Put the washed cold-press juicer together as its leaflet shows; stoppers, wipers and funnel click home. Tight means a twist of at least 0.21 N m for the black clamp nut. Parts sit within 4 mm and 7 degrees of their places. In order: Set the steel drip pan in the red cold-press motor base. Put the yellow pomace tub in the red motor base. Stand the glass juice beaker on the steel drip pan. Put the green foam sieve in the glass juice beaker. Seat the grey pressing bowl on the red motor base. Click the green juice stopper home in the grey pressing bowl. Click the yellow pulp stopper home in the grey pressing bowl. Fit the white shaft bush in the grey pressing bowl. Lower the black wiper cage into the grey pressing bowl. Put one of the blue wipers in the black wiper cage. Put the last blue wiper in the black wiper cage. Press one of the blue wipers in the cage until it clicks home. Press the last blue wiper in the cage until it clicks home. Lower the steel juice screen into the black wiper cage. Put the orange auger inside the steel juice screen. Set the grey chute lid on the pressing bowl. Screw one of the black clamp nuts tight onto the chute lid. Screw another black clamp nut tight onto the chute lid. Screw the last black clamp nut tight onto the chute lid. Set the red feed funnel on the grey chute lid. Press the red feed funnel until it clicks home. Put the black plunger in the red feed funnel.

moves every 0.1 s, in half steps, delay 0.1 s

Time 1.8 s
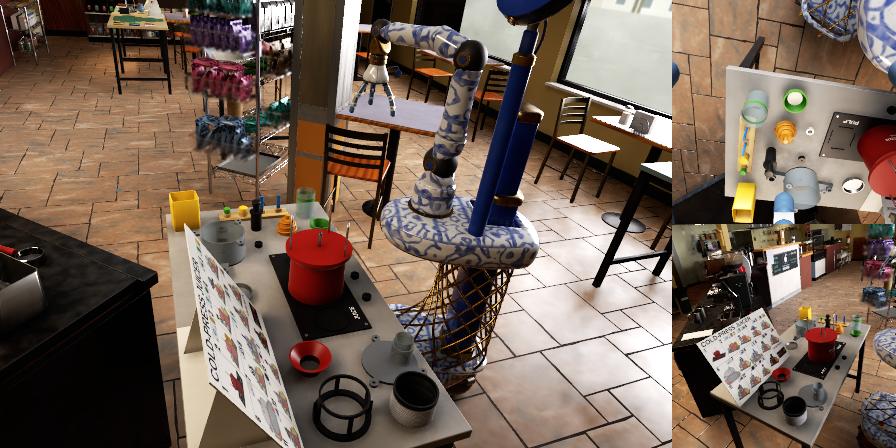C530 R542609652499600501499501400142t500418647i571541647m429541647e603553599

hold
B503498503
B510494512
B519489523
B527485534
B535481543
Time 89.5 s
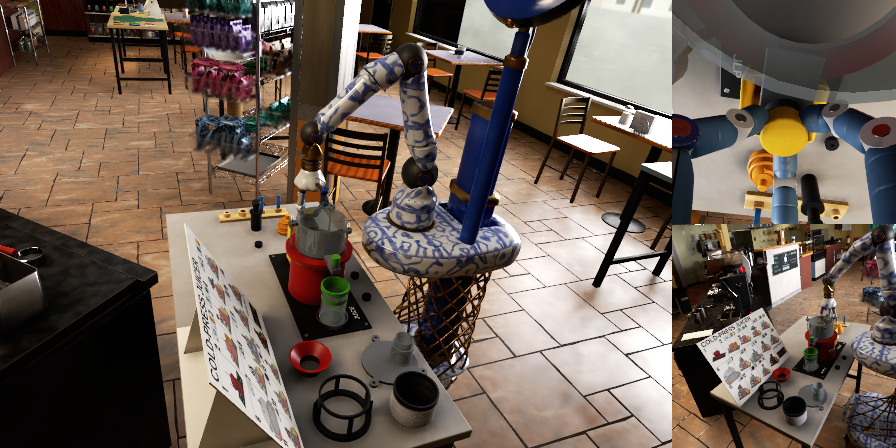C530 R494669559500600499400500500024t500480644i517510645m483511645e556556576

R500504500t500499500i500500501m500500501
R500498500i501501500m500501500
R500482500t500499500i501501500m499501500
R500462500t500499499i501501499
R500440500t500498499i501501499m499500499
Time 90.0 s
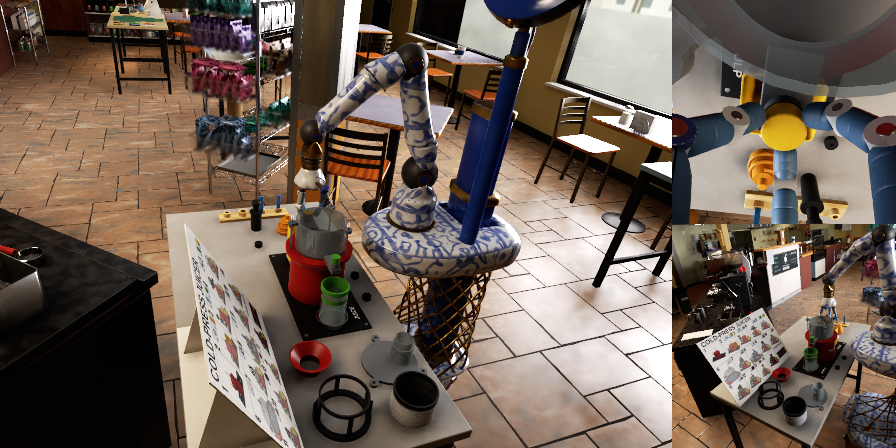C530 R494665559500600499400500500030t500477645i519512646m481512646e558555576

R500428500t500498500i503502500m497501500
R500424500t500497502i504502501m496502501
R500428500t500497502i504502501m496502501
R500444500t500497502i503501501m497501501
R500462500
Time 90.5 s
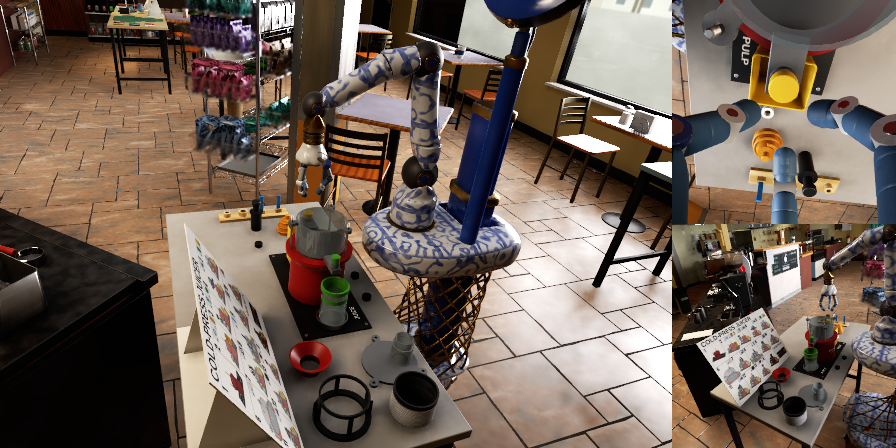C530 R494646559499600499400499500038t500473646i523514646m477514646e567553577

R497480500m498501500
Rt500499500i501500500
R500500500
hold
hold
B498506500
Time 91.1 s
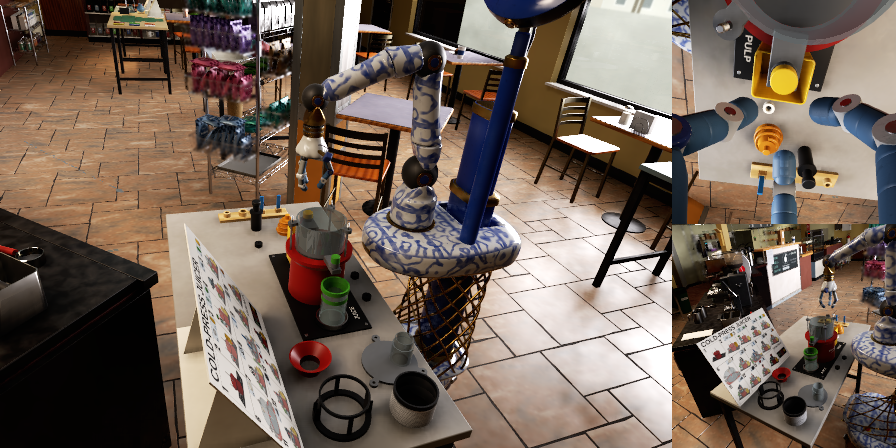C530 R494644559500600499400500500042t500471647i525514646m475515646e568553577

B494515500
B491524500
B489530500
B488532500
B488530500
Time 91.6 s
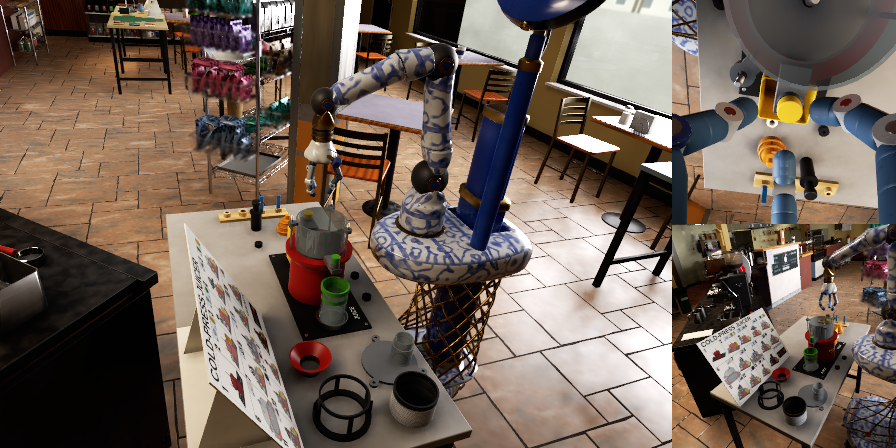C530 R502644550500600499400500500042t500471647i525514646m475515646e575553570

B490526500
B494517500
B498507500
hold
hold
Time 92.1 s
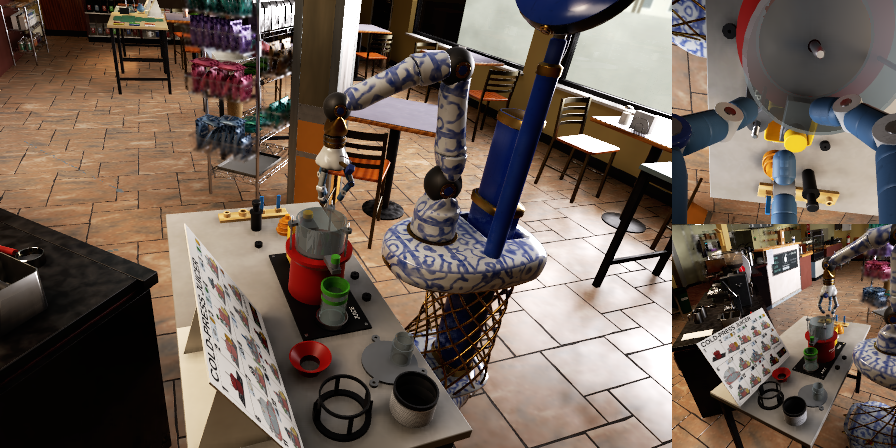C530 R508644542500600499400500500042t500471647i525514646m475515646e583553560

hold
hold
hold
R490494520500496500500t500497500i503502500m497501500
R480490542500490500500
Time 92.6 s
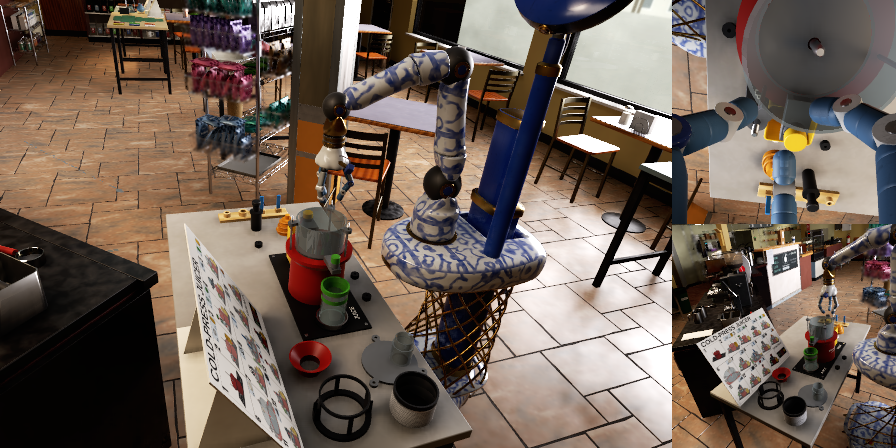C530 R508643542500600499400500499042t500471647i525514646m475515646e583553561

R470502565500480500500
R464518577500472500500
R461532581502468501500
R463546579502466501500
R465556576502466501500
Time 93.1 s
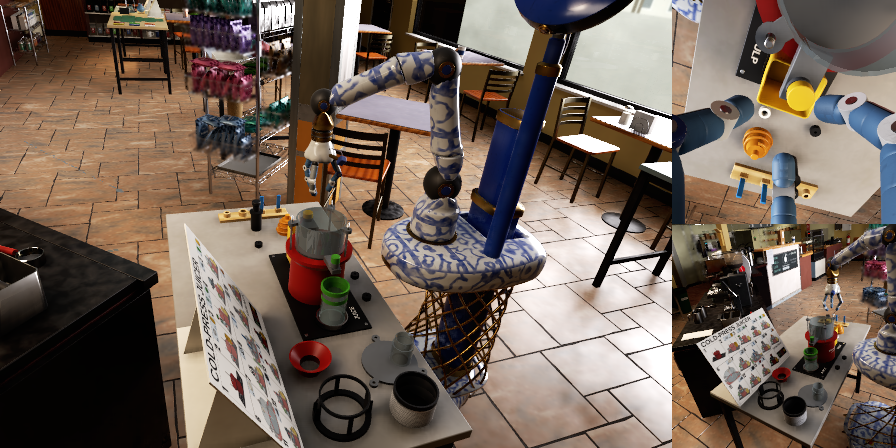C530 R498649564500600499404500473048t500468647i528516646m472516646e573555563

R466562574502466501500
R470566569500470503500
R470570565500472503500
R471574561502474501500
R472578556502478501500
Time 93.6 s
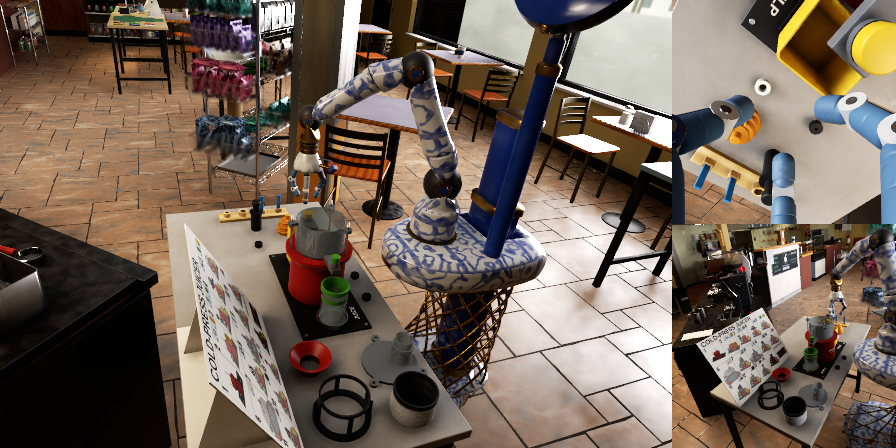C530 R489668582500600500415500447048t500468647i528516646m472516646e556561569

R475582551502484501500
R479586546500486503500
R484590533500490503500
R489594522
R493592510502498501500
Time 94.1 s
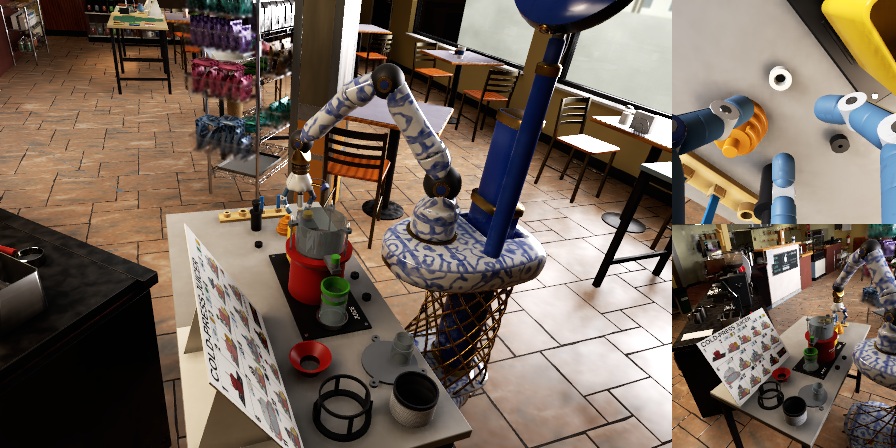C530 R484692594500600500422500437048t500468647i528516646m472516646e540573578

R499586502
R501568498
R501546498
R500524500
hold
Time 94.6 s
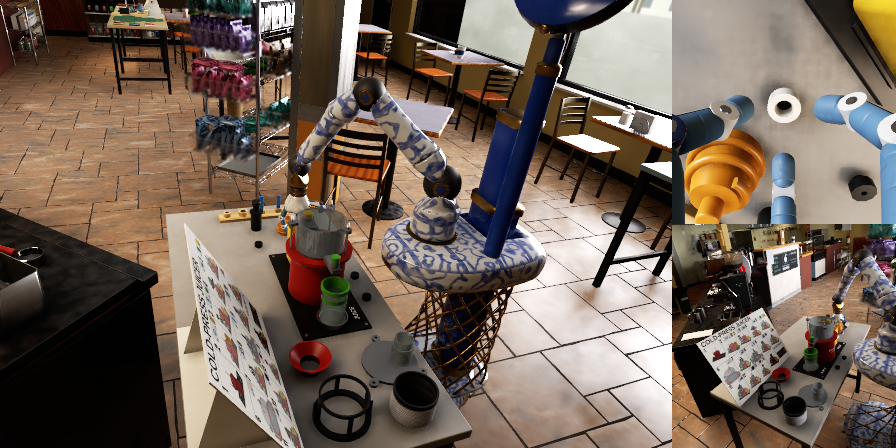C530 R483708594500600500422500437048t500468647i528516646m472516646e531581580

hold
hold
R500514497
R500530497
R500532500
R500528500
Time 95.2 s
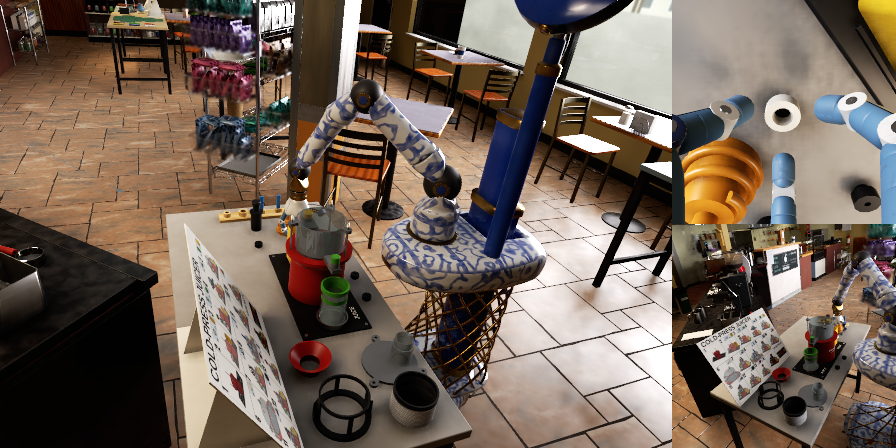C530 R483713594500600500422500437048t500468647i528516646m472516646e529584581

R500516500
hold
hold
Rt500505500i496498500m504498500
hold
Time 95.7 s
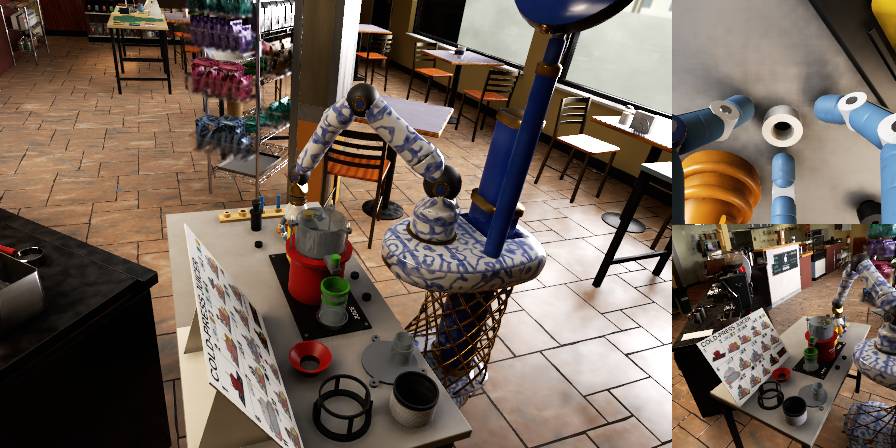C530 R483715594499600500422500437047t500469647i527516646m473515646e528586581

Rt500505500
Rt500505500i496498500m504498500
Rt500505500i496498500
Rt500505500i496498500m503498500
Rt500505500i496498500m503498500
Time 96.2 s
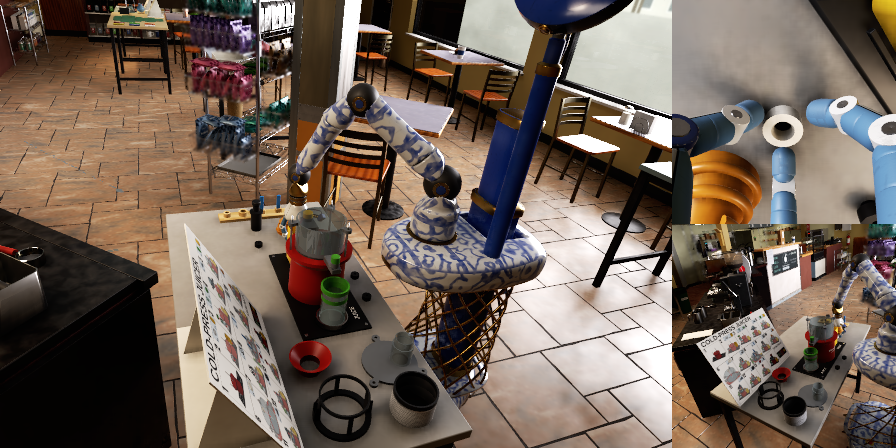C530 R483715594500600500422500437033t500477647i521513646m478513646e528586581

Rt500505500i496498500m503498500
Rt500505500i496498500m503498500
Rt500505500i496498500m504498500
Rt500499500i501500500
Rt500503498i496497498m504498498
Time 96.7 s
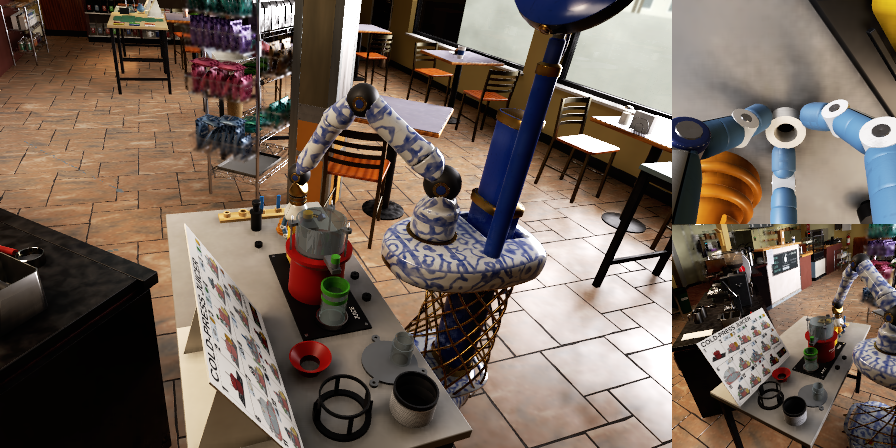C530 R483715594500600500422500437025t500482647i518511647m481511647e528586581

Rt500508496i490494495m509495495
Rt500513494i484491491m514492492
R500488500t500513494m514492492
R500466500i485491492m514492493
R500442500m513492493
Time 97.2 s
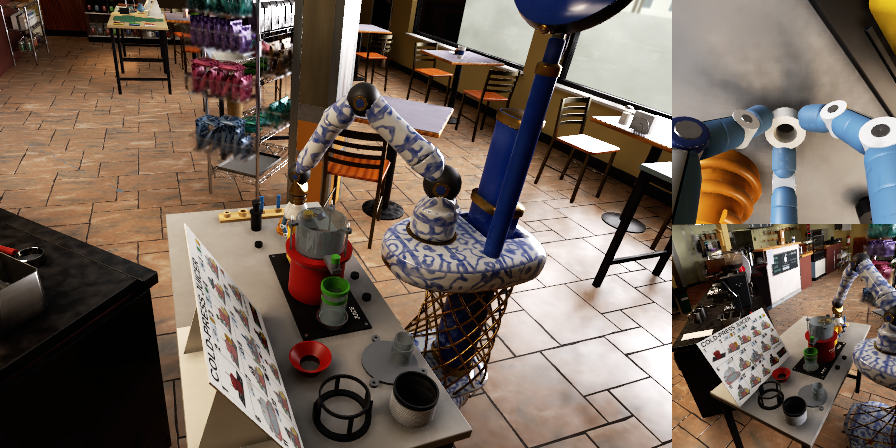C530 R483713594499600500422500437022t500483646i516510645m483510645e528585581

R500422500
R501408498
R502404497
R503402490
R505402479
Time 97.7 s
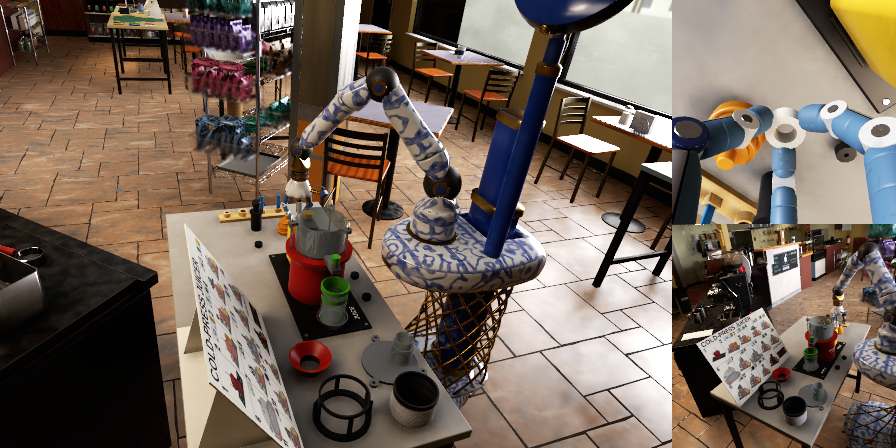C530 R484687593499600500422500437022t500483646i516510645m483510645e542570576

R510406465500498500500
R514412453500496500500
R518418444498496499500
R520424435500494497500
R522432429500492497500
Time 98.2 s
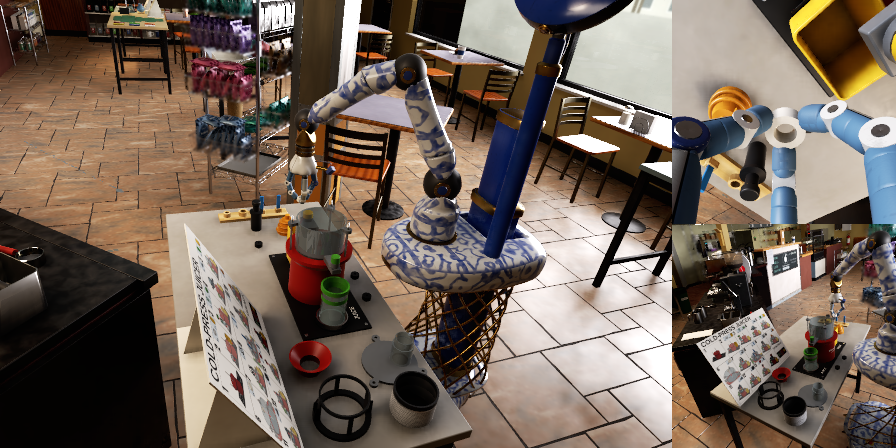C530 R488663579499600501425499434022t500483646i516510645m483510645e558560568

R525436422498492499500
R524442419498492499500
R525448414498492499500
R527456411498490499500
R530464408498490499500
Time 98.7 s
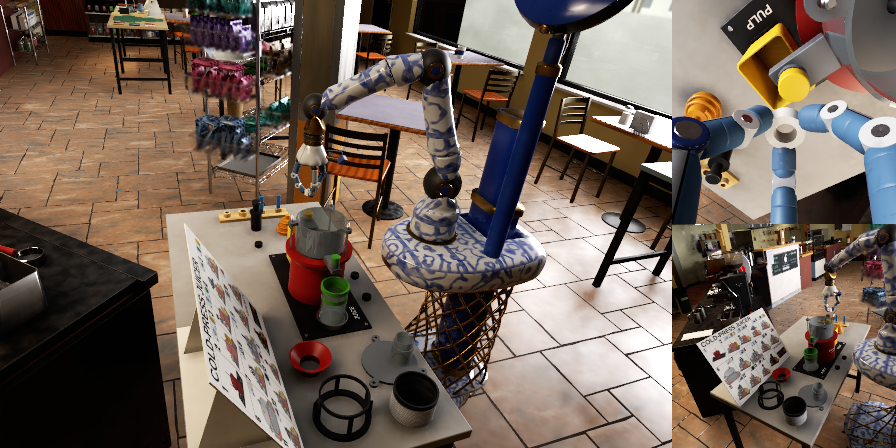C530 R495649559499600500429499429022t500483646i516510645m483510645e569556563

R530472408500490497500i486490493m513491494
R529484405500492500500
R526504413500494500500
R522526429498494499500
R514546453
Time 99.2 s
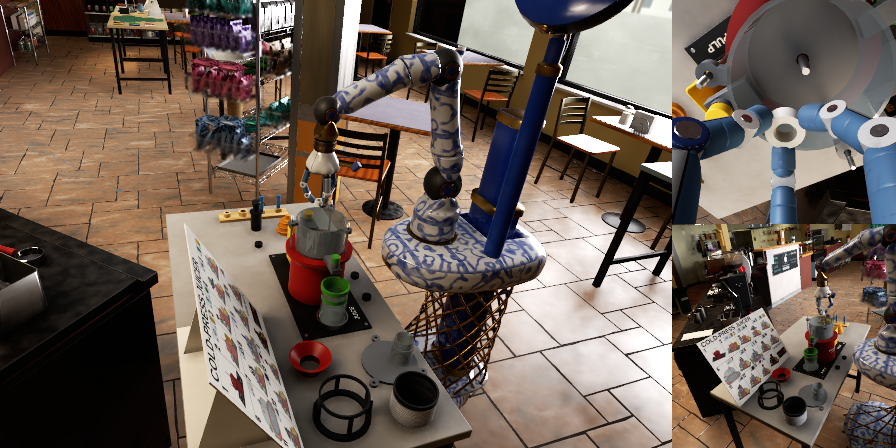C530 R503646534499600501435500424022t500483646i517510646m483510646e575554559

R507560480
R501562496
R500552500
R500534500
R500514500
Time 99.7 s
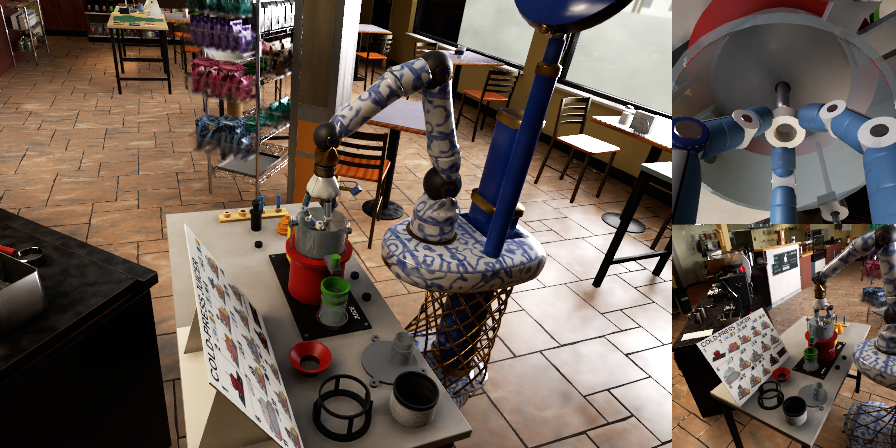C530 R504661530500600500436500423022t500483646i517510646m483510646e569556557

hold
hold
hold
R500512503
R502526504
R502538504
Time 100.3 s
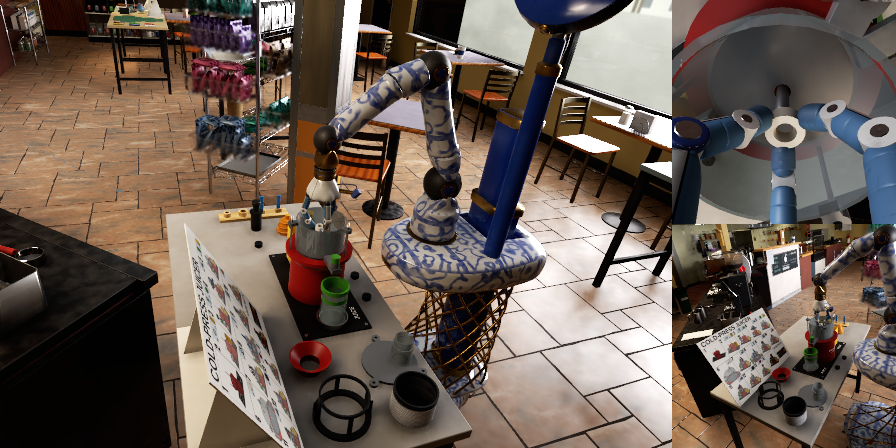C530 R504663530499600500436499423022t500483646i517510646m483510646e567557557

R502544501
R500546500
R500542500
R502524501
hold
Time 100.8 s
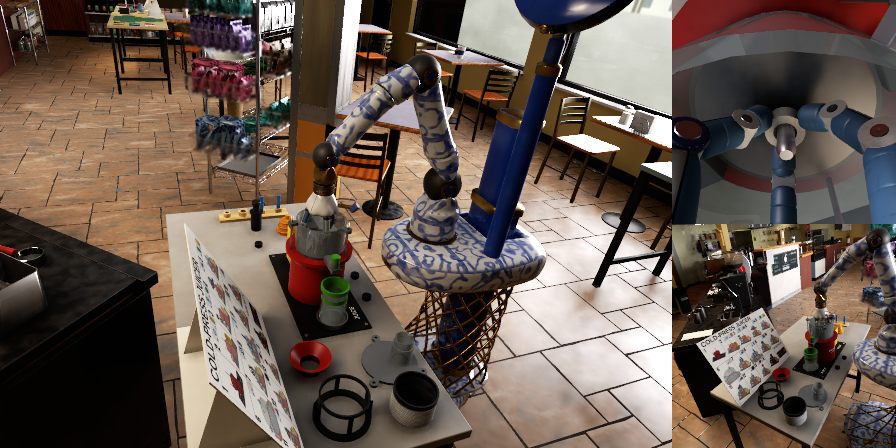C530 R504674530500600500436500423022t500483646i517510646m483510646e561559556

R500502500i485491492m514492493
hold
Rt500509496i489493494m511494494
Rt500503499i496498499m504498499
R500498500t500499500i501500500m499500500
Rt500498500i501501500m499500500
R500494500t500498500i501501500m498501500
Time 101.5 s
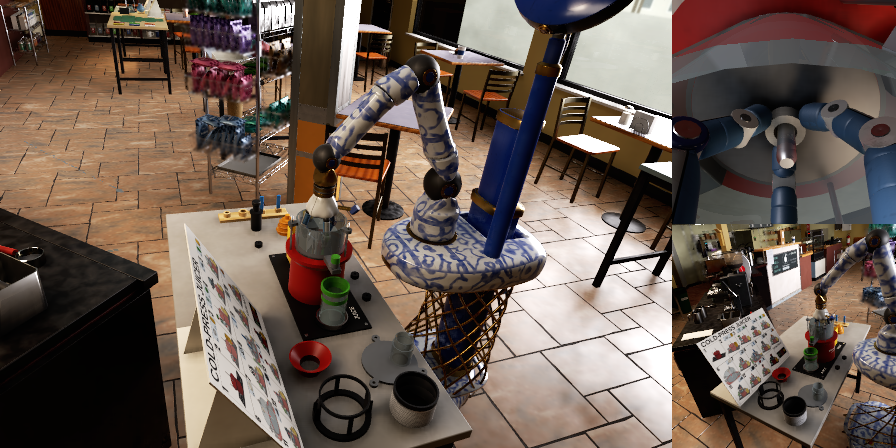C530 R504675530499600500436499423025t500481646i518511646m481511646e561559555

R500476500t500498500i502501500m498501500
R500456500t500497500i503501500m497501500
R500444500t500497500i502501500m498501500
R500440500t500497500m499501500
R500440500t500498500
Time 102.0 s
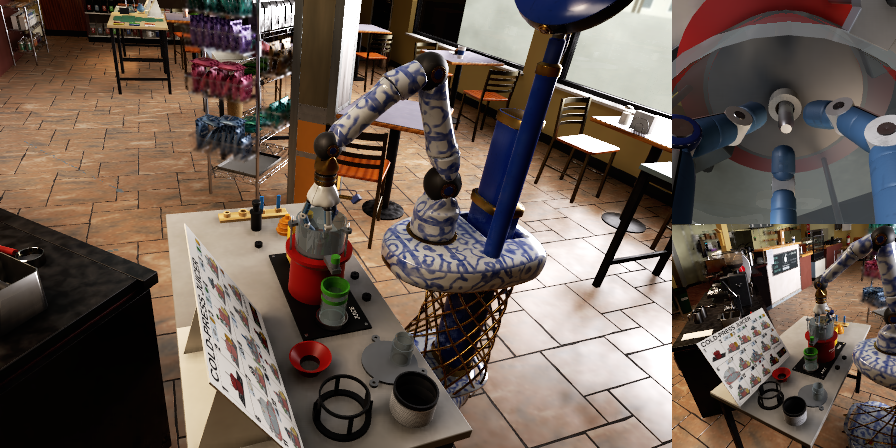C530 R504665530499600500436499423031t500477646i521512646m479512646e566557557

R500440500t500498500i501500500
R500444493501498498500
R501450481
R506466455500492500500
R511480427500486500500
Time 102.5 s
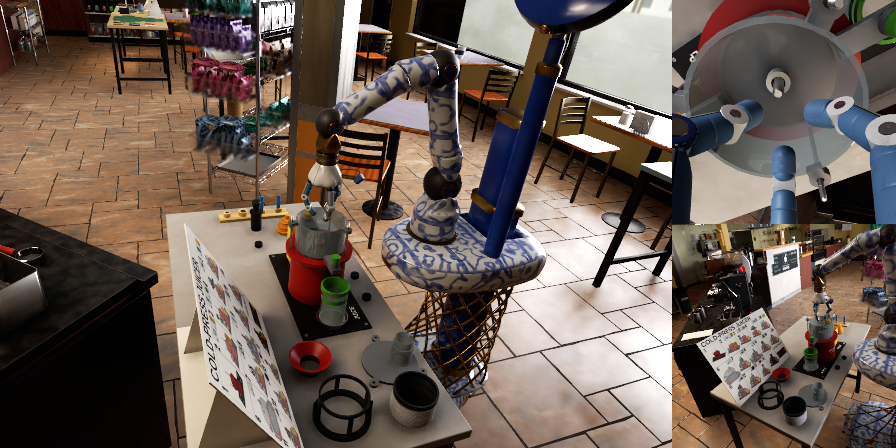C530 R505650527500600500437500422033t500475646i521512646m479512646e573555557

R515496407500480500500
R515508400500476500500
R517516398500472500500
R517522398498470499500
R515526400497468500500
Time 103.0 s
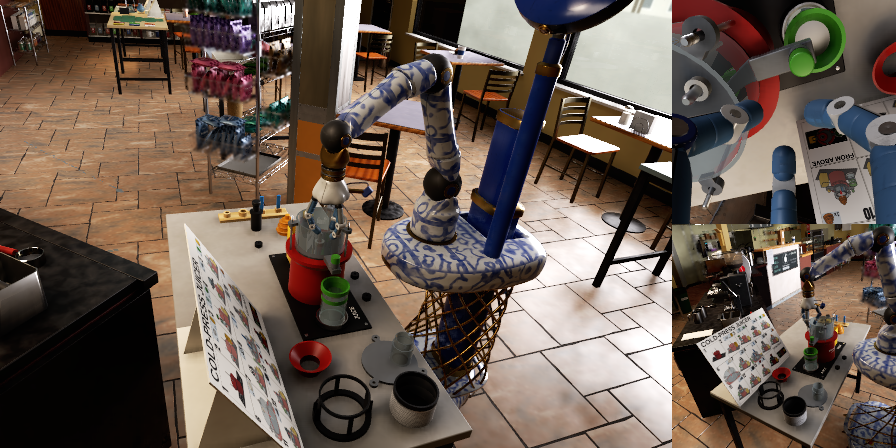C530 R510651498500600501458501409033t500475646i522512646m479512646e565558549

R514530402497468500500
R516534403497468500500
R515538405499468502500
R515542407499468502500
R514546409498470499500
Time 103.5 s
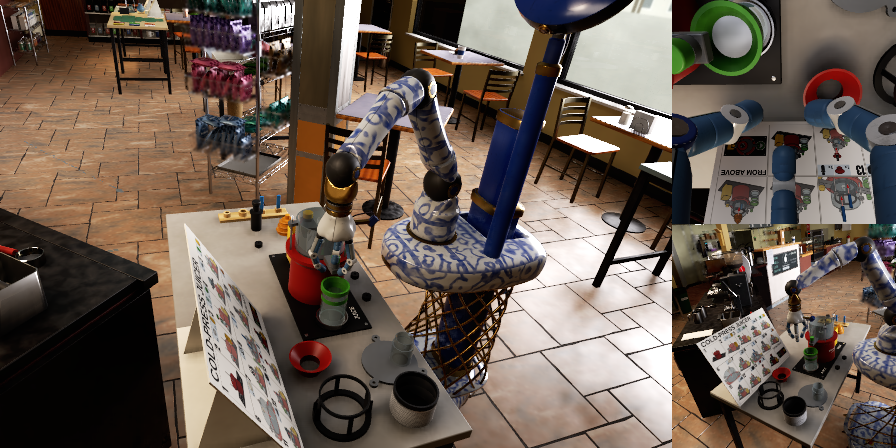C530 R514661472499600500488500401033t500475646i522512646m479512646e554567535

R513548411498472499500
R514552412499472502500
R515558415499474502500
R513562418497476500500
R510566421497480500500
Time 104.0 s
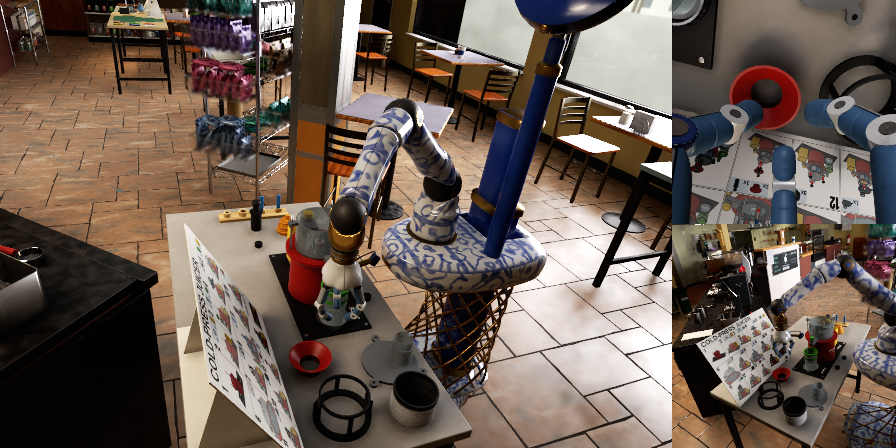C530 R518676447500600500513500401033t500475646i522512646m479512646e546583517

R510568425497484500500
R508566434499486502500
R507560446499490502500
R504544464497494500500
R501528478
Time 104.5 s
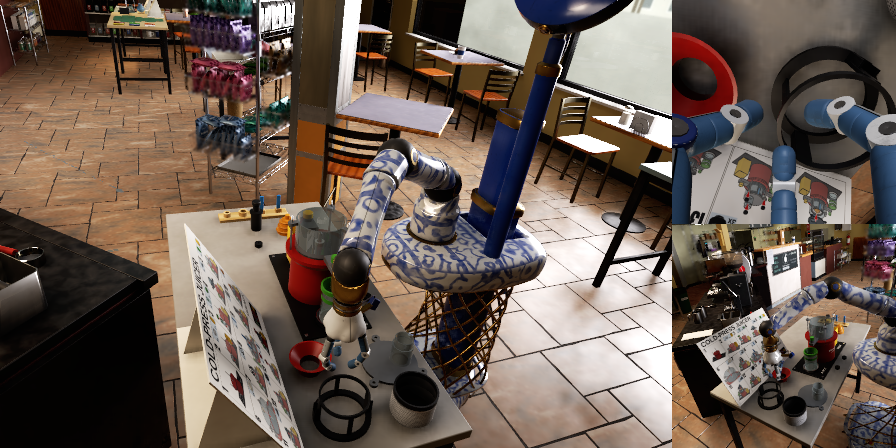C530 R521692432500600500525500403033t500475646i522512646m479512646e545598504

R501512491
R500502497499500502500
hold
R499500502
R499502502
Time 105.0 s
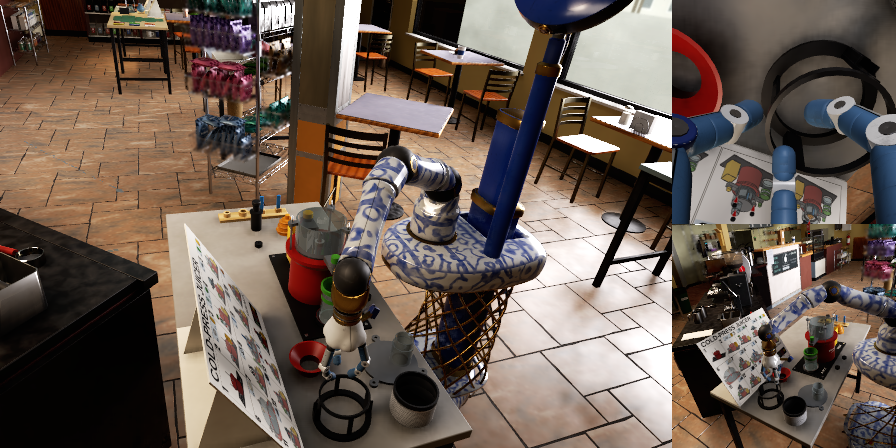C530 R521694430499600499525500403033t500475646i522512646m479512646e545602502

R499516502
R500530500
R500534500
R499530502
R499518502
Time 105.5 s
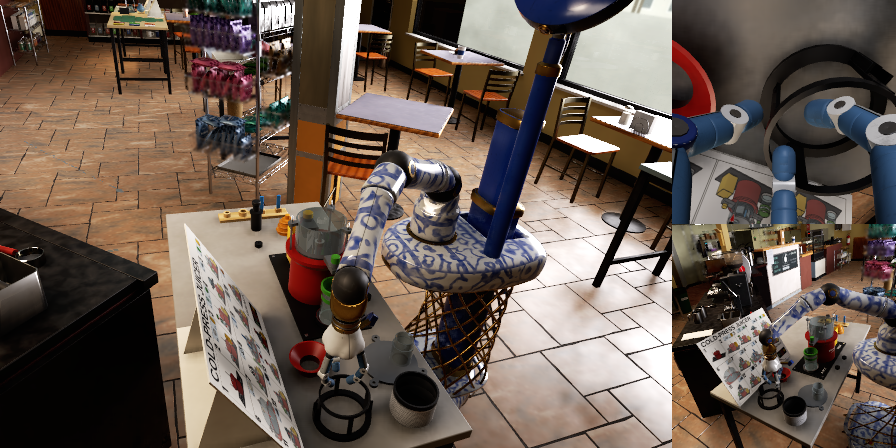C530 R521700430500600499525500403033t500475646i522512646m479512646e545604501

hold
R500500500
hold
Rt500502500i498499500m502499500
Rt500504500i496498500m504498500
Rt500504500
Rt500504500i496498500m504498500
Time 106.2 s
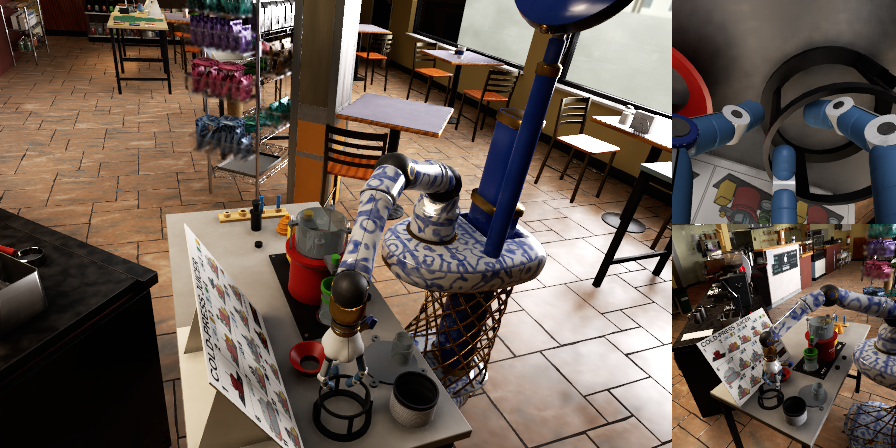C530 R521702430499600499525500403030t500477646i520511646m480512646e544606500

Rt500504500i496498500m504498500
Rt500504500i496498500m504498500
Rt500504500i496498500m504498500
Rt500504500i496498500m504498500
Rt500504500i496498500m504498500
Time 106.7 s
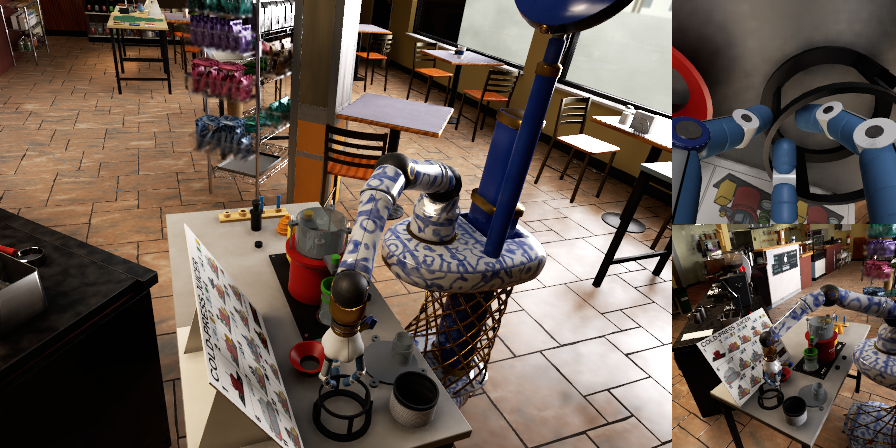C530 R520702430499600499525500403017t500484646i514508647m486508646e544606501

Rt500505500i496498500m504497500
Rt500505500i496497500m504497500
Rt500501500i496497500m504497500
Rt500499500i495497500m505497500
Ri495497500m505496500
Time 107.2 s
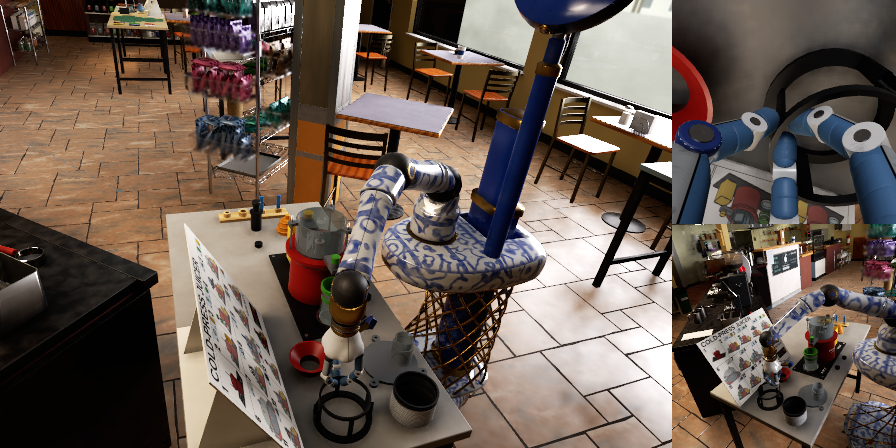C530 R521702430499600499525500403007t500487647i509505647m491506647e544606501

Rt500502499i497498499m503497499
Rt500508496i492495494m508495494
Rt500515493i484491488m516491488
Rt500519490i479488484m521488484
R500496500i480489485m520488485
R500476500
